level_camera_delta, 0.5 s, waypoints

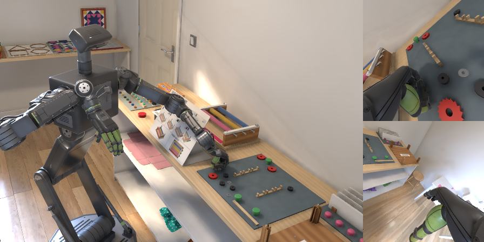R -229 686 1165, 0 100 0, 81 0 -59, 96, tips 15 -12 123, 21 106 124, 4 106 125, -13 107 122, -28 104 102. L 257 1045 1582, -1 100 0, -88 -1 -48, 9, tips 18 -28 107, 19 -58 109, 6 -44 65, -10 -42 58, -22 -41 52. Base. Camera 1857, 3 44 90, 100 -6 0

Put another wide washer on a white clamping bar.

R499500500500500500500t500500500 L524413512500507500491t500498498i501505497m500500500r500501500l500500500 B500500500
